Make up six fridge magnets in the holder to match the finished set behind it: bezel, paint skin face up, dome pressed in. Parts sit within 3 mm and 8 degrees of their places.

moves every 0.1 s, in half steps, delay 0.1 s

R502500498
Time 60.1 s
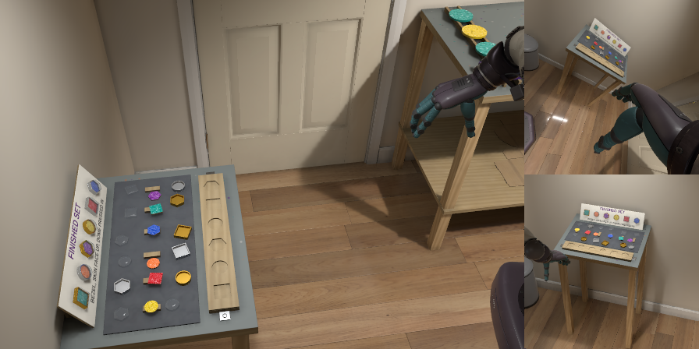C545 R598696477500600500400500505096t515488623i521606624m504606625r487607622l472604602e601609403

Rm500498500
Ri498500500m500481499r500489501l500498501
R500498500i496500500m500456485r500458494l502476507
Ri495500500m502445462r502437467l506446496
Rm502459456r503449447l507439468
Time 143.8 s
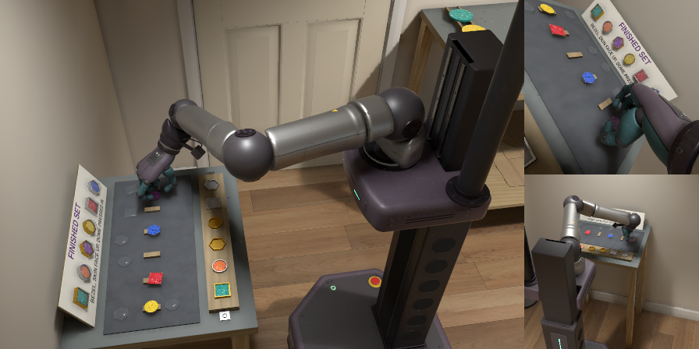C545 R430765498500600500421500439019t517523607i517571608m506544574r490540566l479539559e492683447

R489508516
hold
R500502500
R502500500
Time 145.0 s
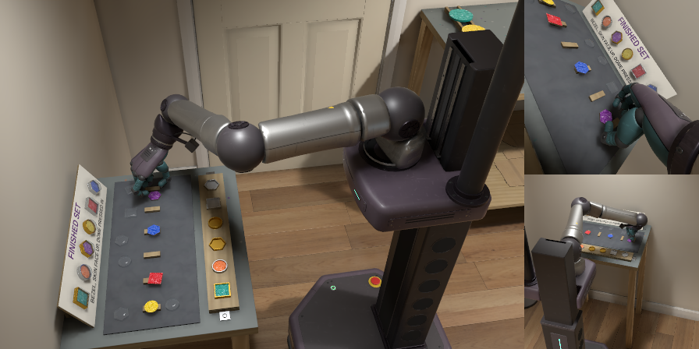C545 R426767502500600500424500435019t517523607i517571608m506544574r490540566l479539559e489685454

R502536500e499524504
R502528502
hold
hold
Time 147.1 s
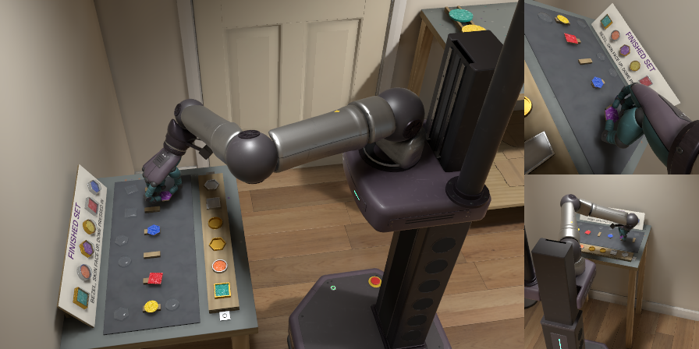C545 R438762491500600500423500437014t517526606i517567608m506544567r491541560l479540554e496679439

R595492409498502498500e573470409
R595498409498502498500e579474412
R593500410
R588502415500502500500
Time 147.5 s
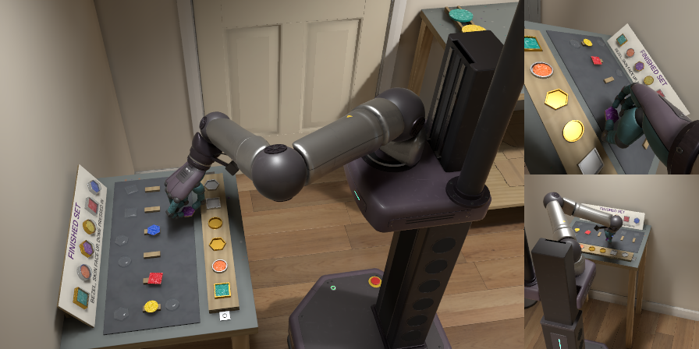C545 R452760477500600500422500438014t517526606i517567608m506544567r491541560l479540554e509674423

R581502422
R562506442e567488453
R544508461e545498469
R523510482
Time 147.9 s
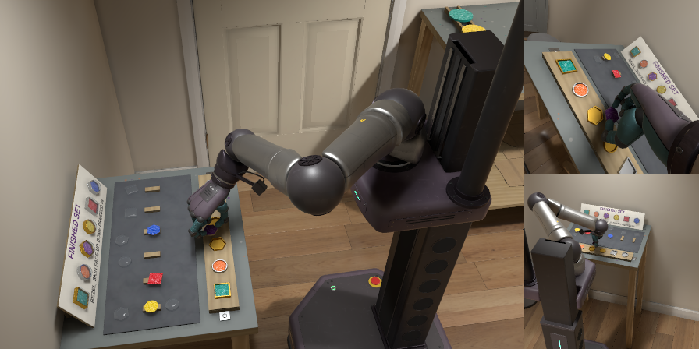C545 R468761461499600500421499439014t517526606i517567608m506544567r491541560l479540554e524670411

R509508494
hold
hold
R502500502
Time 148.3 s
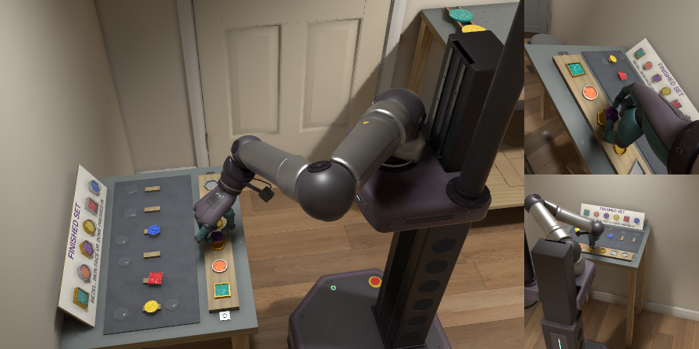C545 R471762458500600500421500439014t517526606i517567608m506544567r491541560l479540554e526670409

hold
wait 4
R501512504500502500500
R501524504500504500500
R503530504
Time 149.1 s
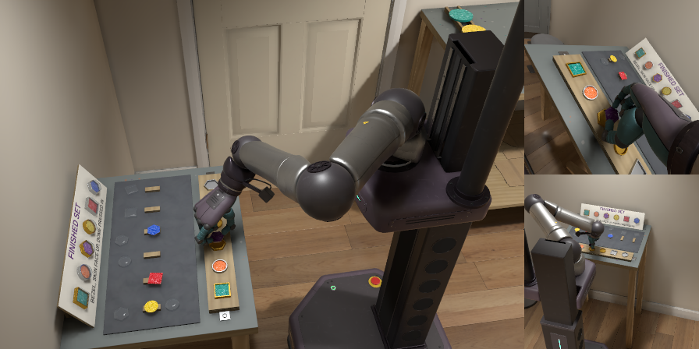C545 R471763458500600500421500439014t517526606i517567608m506544567r491541560l479540554e526671409

R500524502
R502516502
R500510502
hold
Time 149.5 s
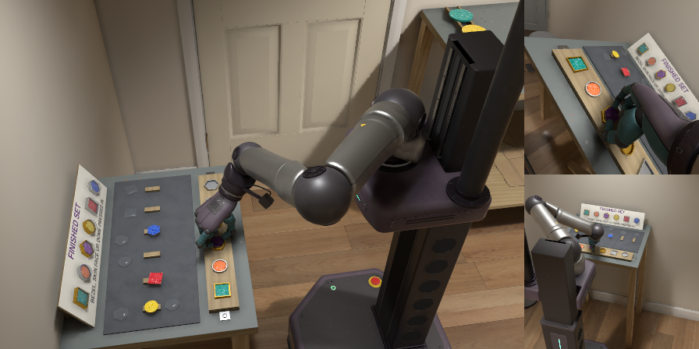C545 R471768458500600500420500440014t517526606i517567608m506544567r491541560l479540554e525674409

R502502502
hold
R502500502
hold
hold
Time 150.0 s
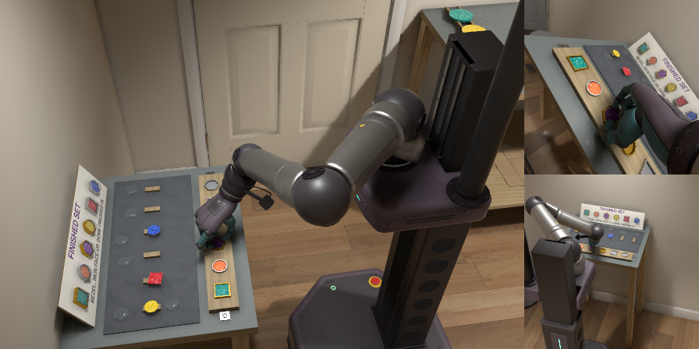C545 R471768458500600500420500440014t517526606i517567608m506544567r491541560l479540554e525674409

Rt500501500i500498500
Rt500500499i500500501
Rt500498500i500502500
Rt500497500i500503500
hold
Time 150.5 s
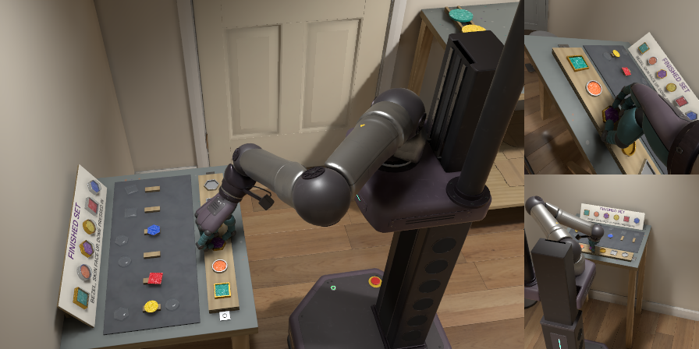C545 R471768458500600500420500440015t517526606i517567608m506544567r491541560l479540554e525674409

hold
R500492502
R502482502m500500501r500500501l500500501
R495472495m500500504r500500502l500500502
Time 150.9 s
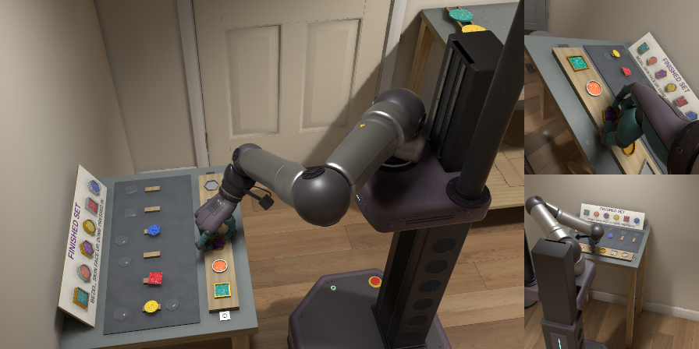C545 R471768458500600500420500440019t517523606i517570608m506544567r491541560l479540554e525674409

R484466481500502500500m500500506r499500503
R463470456500504500500r499500503l500500502e532476486
R440480428500508500500m500500503l500500502e538484483
R422490409500508500500m500500502r500500502e537490481
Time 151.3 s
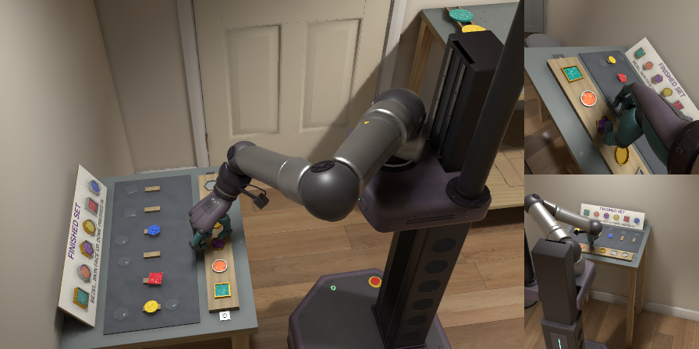C545 R467763453500600500419500441019t517523606i517570608m506544573r490541563l478540557e528670408

R414496398500510500500r500500502l500500502
R411498394500510500500
R411498394498510502500r500499501
R414498398498510502500r500499501l501499501e505508495
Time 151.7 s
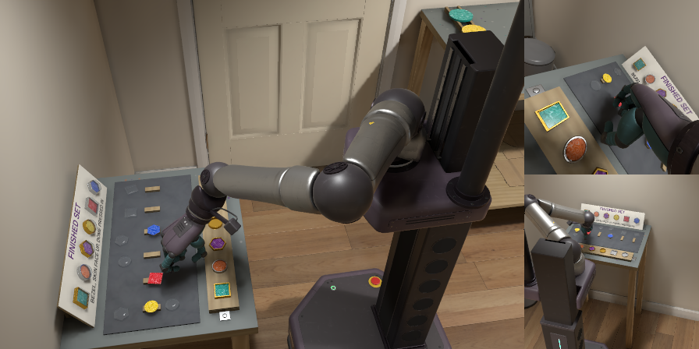C545 R452763435501600500416501446019t517523606i517570608m506543574r490541565l478540559e533668406

R421498403498508502500e499516496
R434502419500508502500
R453506442
R471510467
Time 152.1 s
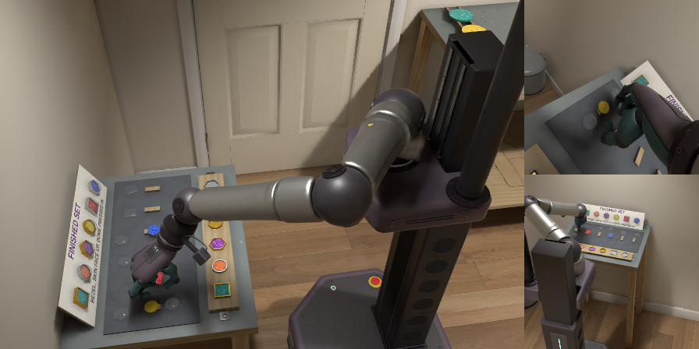C545 R440763420500600500414500450019t517523606i517570608m506543574r490540566l479539560e533670406

R487508486
hold
hold
R502500502
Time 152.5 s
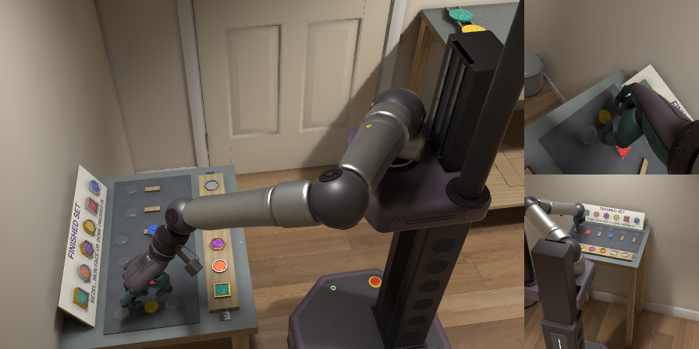C545 R436764416500600500413500451019t517523606i517570608m506543574r490540566l479539560e532671406

hold
hold
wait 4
R501514504
R501530504
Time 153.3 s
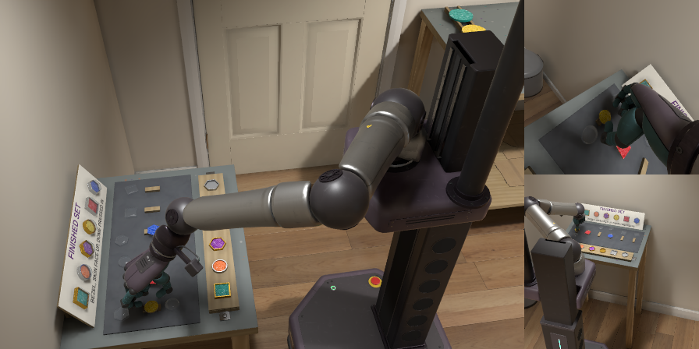C545 R436765416500600500413500451019t517523606i517570608m506543574r490540566l479539560e532672406

R503536504
R502528502
hold
hold
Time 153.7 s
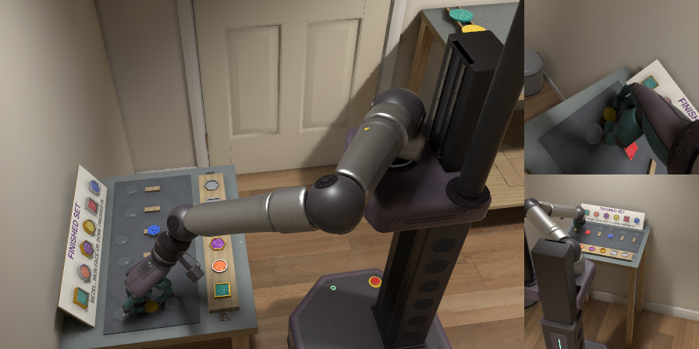C545 R436770416500600500413500451019t517523606i517570608m506543574r490540566l479539560e531675406

hold
Rt500505500i500495500
hold
Ri500495500
Rt500499500i500499500
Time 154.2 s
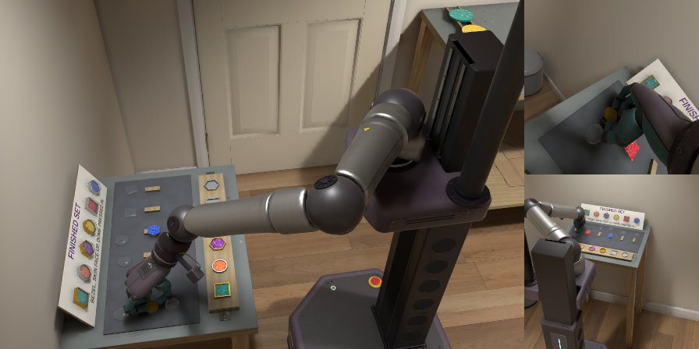C545 R436771416500600500413500451014t517526607i517567608m506543574r490540566l479539560e530675406

Rt500501499i501497499m500500499r500500498l500500499
Rm500500497r500500497l500500497
Rt500503499i500496499
R502490502i500496499m500500497r500500497l501500497
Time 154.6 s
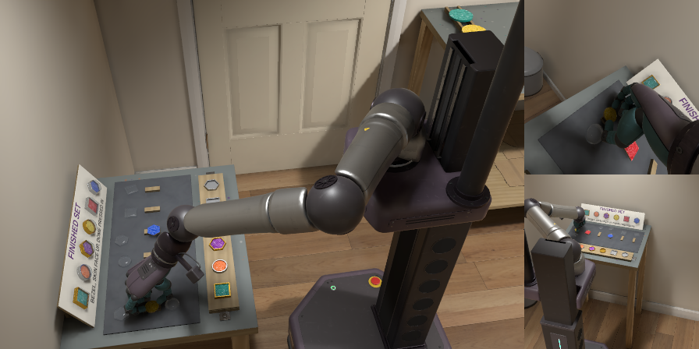C545 R436770416500600500413500451014t517525607i518566608m506544573r490540565l479539558e530675406

R503480506m500500497r500500497
R509466517m500500497l501501498
R518454533m500500497r500501498l500501498e510472500
R534452561500498500500e509468502
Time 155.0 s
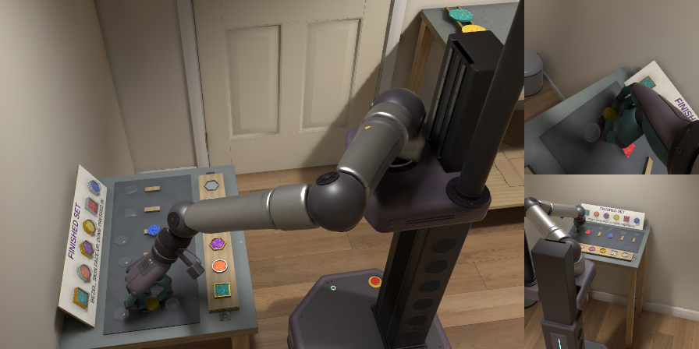C545 R437767417500600500413500451014t517526607i517566608m506544569r490540561l479540555e531673406

R548458585e505470505
R555472600500496500500i501496498m500501499r500501499e496476509
R558486605e488486510
R558494607500496498500e478494514
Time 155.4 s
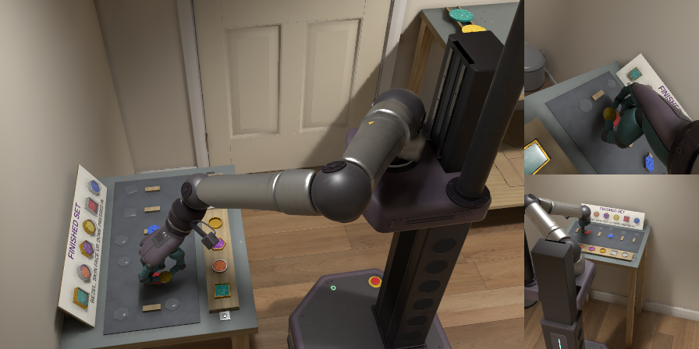C545 R445761431499600500414500449014t517526607i517566608m506544567r490541560l479540554e532668406

R558498607e471500518
R558500607500496498500e467504518
R560500607500496500500
R560500607500496500500i500497499
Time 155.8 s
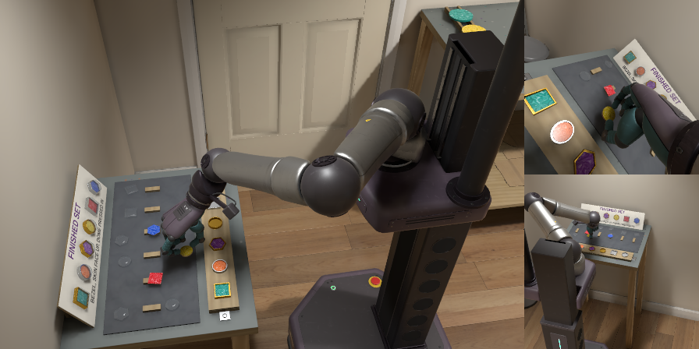C545 R454760450500600500415500448014t517526607i518566608m506545566r490541559l479540554e528667409

R558500607500496500500m500499501
R555500602r500500501l500500501e446514536
R550502593e446520540
R539506570500498500500
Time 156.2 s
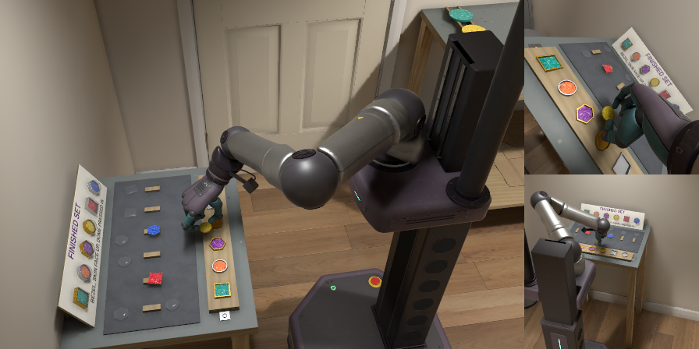C545 R464760468500600500416500446013t517526607i517566608m506544567r490541560l478540554e519668414

R527510548
R515510526
R508508513
R503504506
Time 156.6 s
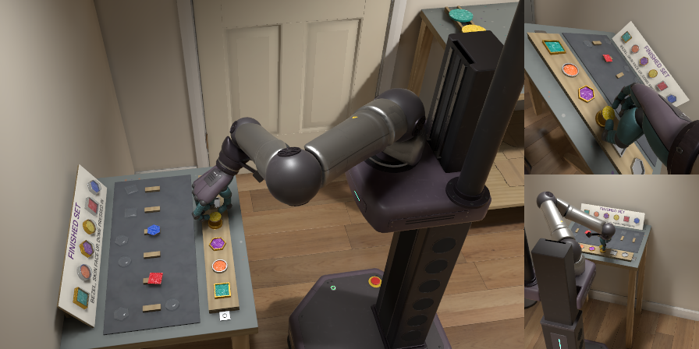C545 R468762475499600500416500445013t517527607i517566608m506544567r490541560l478540555e513671419

hold
hold
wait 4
R499510504
R498522509
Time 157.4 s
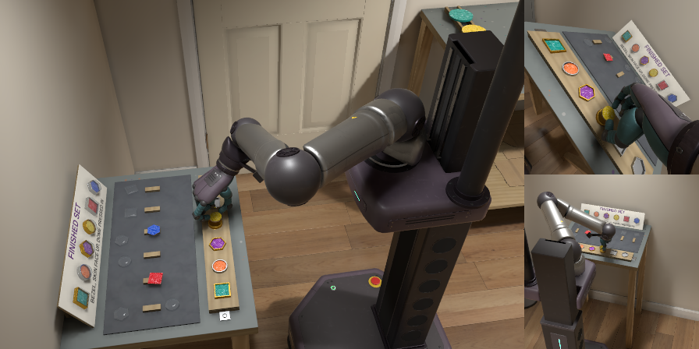C545 R468762476500600500416500445013t517527607i517566608m506544567r490541560l478540555e513672419

R498528509
R499524506
R501516504
R502510502
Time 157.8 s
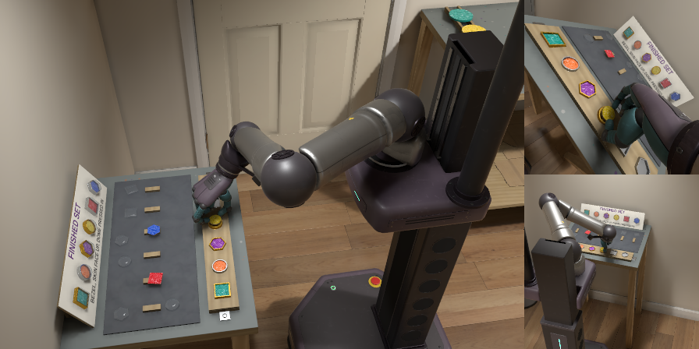C545 R468767476500600500416500445013t517527607i517566608m506544567r490541560l478540555e511674421

R502508502
hold
hold
hold
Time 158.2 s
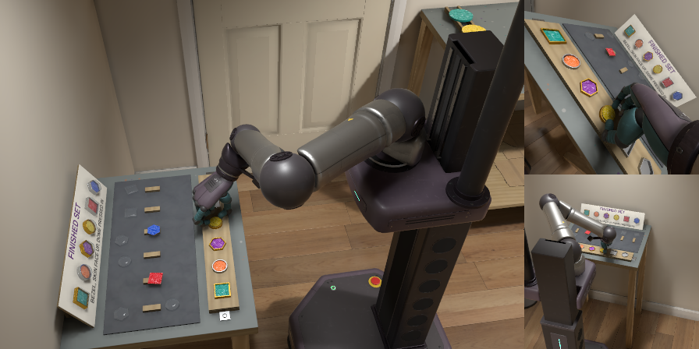C545 R468768476500600500416500445013t517527607i517566608m506544567r490541560l478540555e511676421

Rt500501499i500498499m500500501
Ri500499500m500500501
Rt500499500i500501500m500500499
Rt500496500i500503500m500500499
Rt499495501i499504500
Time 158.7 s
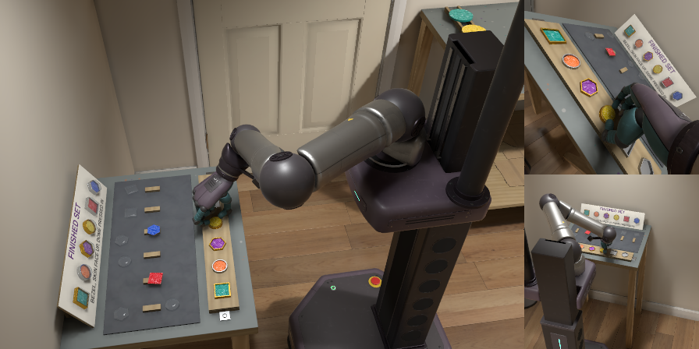C545 R468768476500600500416500445013t517526607i517566608m506544568r490541560l478540555e510676421

Rt499497500
hold
Ri500502500
R500498502
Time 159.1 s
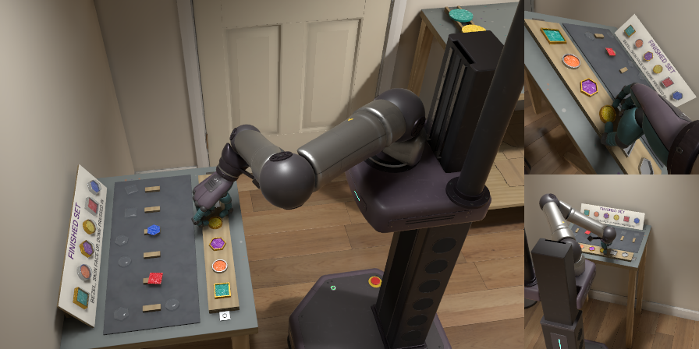C545 R468768476500600500416500445019t516522607i517569608m506544567r490541560l478540555e511676421

R500488502m500500502r500500501l500500501
R500478500t501501500m500500504r500500502l500499502
R492468489500506500500m500500505l501499503e518480489
R478468471500512500500m500500505r500500502e534474473
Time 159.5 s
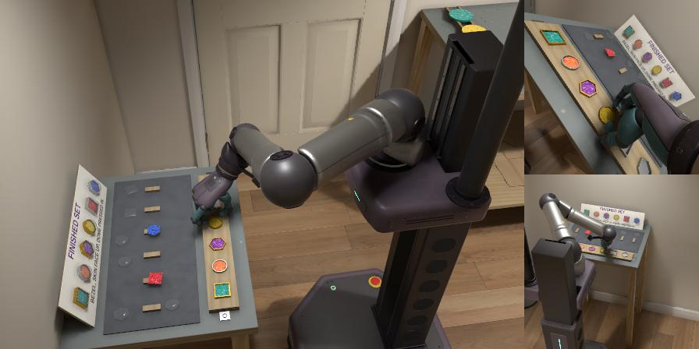C545 R468767476500600500416500445020t516522607i517571608m506543568r490541561l478540555e511674421

R457474443500524500500r500500502e554470460
R438486418500534500500r500500502l500500502e568468451
R425494400498542500500r500500502e574470450
R422498394500544500500
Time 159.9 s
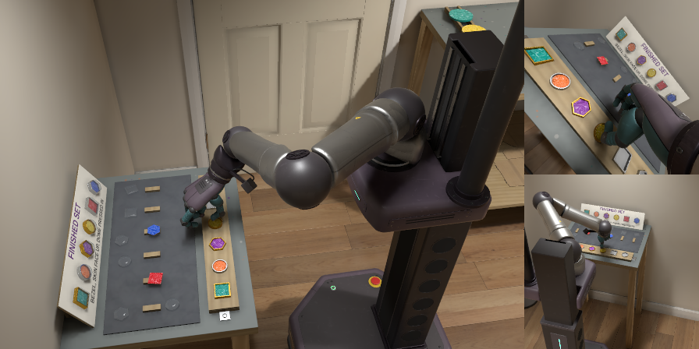C545 R461763468500600500410500456019t517523607i517571608m506543574r490541564l479539558e519669415

R420498395500544500500r500499501
R420498397500544502500r500499501
R425500402500542502500
R433500411500540502500
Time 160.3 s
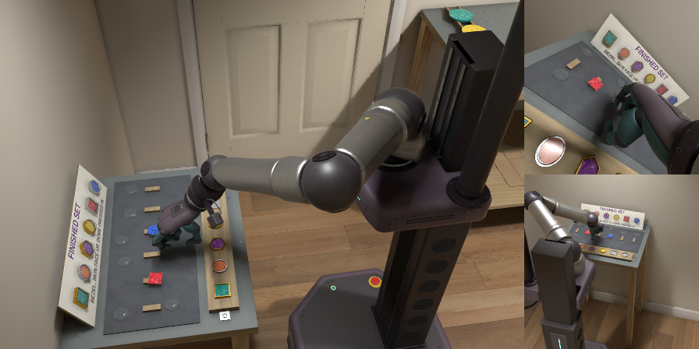C545 R449763452501600500403501477019t517523607i517571608m506543574r490541565l479539559e529664409

R447502431500530502500
R463504454500520502500
R482506477500510502500
R492506491
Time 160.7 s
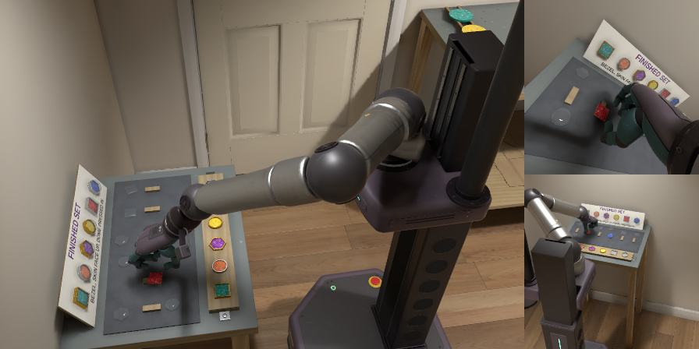C545 R437764436501600500400501500019t517523607i517571608m506543574r490540566l479539559e530660410

hold
hold
hold
hold
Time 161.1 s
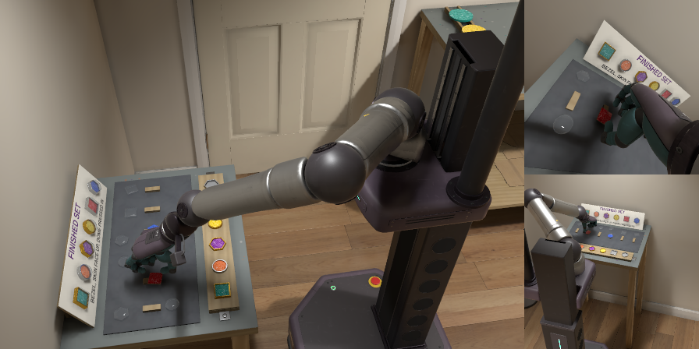C545 R436764435500600500400500502019t517523607i517571608m506543574r490540566l479539559e530661410

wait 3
R503516504500502500500e499520494
R503532504
R502536502500502500500
R502526502
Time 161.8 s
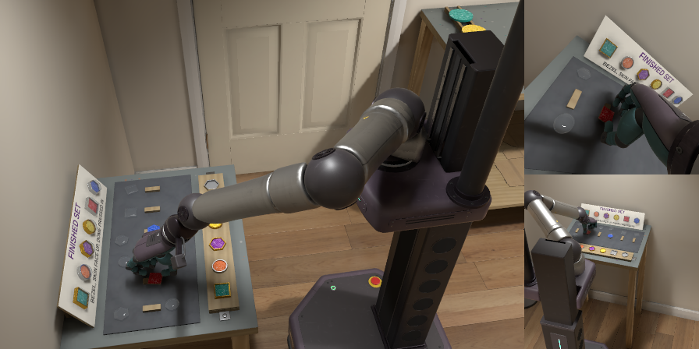C545 R436768435500600500400500503019t517523607i517571608m506543574r490540566l479539559e529663409

R503514504
hold
hold
Rt500505500i500495500
